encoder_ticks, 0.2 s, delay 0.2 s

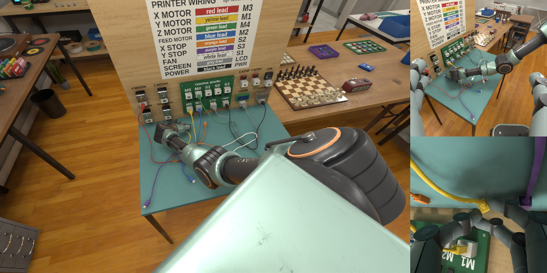R joints 33 1 41 -54 -57 -18, 656 -410 28, 37 -69 -62, 79 58 -18, 0, tips 0 -4 140, 12 20 146, -12 1 141. L joints -15 146 117 44 66 147, 431 128 554, 0 -96 -29, -100 0 0, 126, tips 0 75 145, 12 -74 147, -12 -74 147. Torso joints 791. Base. Camera 109 -51 746, 45 -42 -78, -68 -73 0
2428,2059,2510,1434,1394,1849,0,0,-4,140,12,20,146,-12,1,141,1881,3711,3377,2554,2796,3726,126,0,75,145,12,-74,147,-12,-74,147,791,0,0,2048

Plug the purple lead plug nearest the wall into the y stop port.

2428,2060,2510,1434,1394,1849,8,0,-14,142,12,26,147,-12,-5,138,1881,3711,3377,2554,2796,3726,126,0,75,145,12,-74,147,-12,-74,147,791,0,0,2048
